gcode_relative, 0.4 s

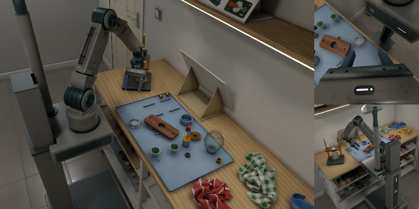R 386 104 170, -46 -50 -74, -74 68 0, 70. Base. Camera -140 -964 1024, 43 65 -63, 86 -51 7

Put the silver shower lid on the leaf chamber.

G91 G1 X-27.6 Y-82.7 Z-56.0 A0.1 B-0.4 C-22.5 S70.1
